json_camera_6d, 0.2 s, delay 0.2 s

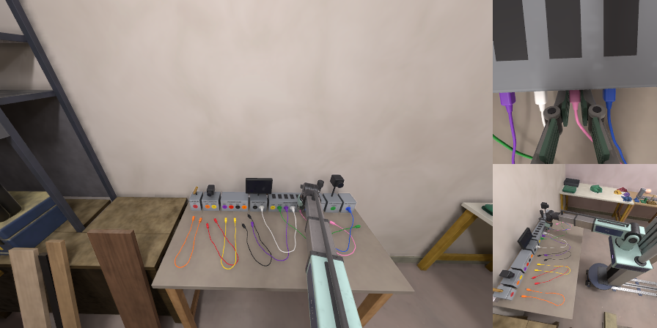R 345 287 1092, 1 65 76, 100 1 -2, 13. Base. Camera 1692, 0 -86 -50
{"arm": {"position": [0.345, 0.287, 1.092], "rotation": [0.021, -0.757, 0.653, 1.000, 0.010, -0.021], "gripper": 0.013}, "base": [0.000, 0.000, 0.000]}

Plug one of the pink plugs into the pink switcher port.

{"arm": {"position": [0.345, 0.287, 1.091], "rotation": [0.013, -0.760, 0.650, 1.000, 0.006, -0.013], "gripper": 0.030}, "base": [0.000, 0.000, 0.000]}
